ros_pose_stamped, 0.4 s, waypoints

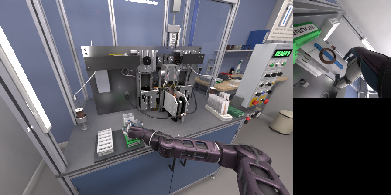R 546 -103 154, 100 0 5, 0 100 0, 32, tips 13 9 92, 13 69 92, 5 38 53, -9 36 47, -18 35 43. Base. Head -20 26. Camera 137 -34 496, 85 -31 -44, -34 -94 0
pose: {position: {x: 0.5457, y: -0.1032, z: 0.1539}, orientation: {x: -0.001, y: 0.689, z: -0.002, w: 0.724}}
gripper: {position: 0.0320}
thumb: {thumb_x: 0.0127, thumb_y: 0.0086, thumb_z: 0.0924}
index: {index_x: 0.0127, index_y: 0.0686, index_z: 0.0923}
middle: {middle_x: 0.0053, middle_y: 0.0377, middle_z: 0.0527}
ring: {ring_x: -0.0089, ring_y: 0.0359, ring_z: 0.0474}
little: {little_x: -0.0184, little_y: 0.0353, little_z: 0.0432}
base: {forward: 0.0000, left: 0.0000, turn_left: 0.000}
head: {pan: -0.350, tilt: 0.449}

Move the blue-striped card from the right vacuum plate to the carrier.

pose: {position: {x: 0.5456, y: -0.1030, z: 0.1285}, orientation: {x: 0.000, y: 0.689, z: -0.003, w: 0.725}}
gripper: {position: 0.0169}
thumb: {thumb_x: 0.0129, thumb_y: 0.0134, thumb_z: 0.0917}
index: {index_x: 0.0131, index_y: 0.0640, index_z: 0.0913}
middle: {middle_x: 0.0053, middle_y: 0.0377, middle_z: 0.0526}
ring: {ring_x: -0.0091, ring_y: 0.0361, ring_z: 0.0472}
little: {little_x: -0.0181, little_y: 0.0353, little_z: 0.0431}
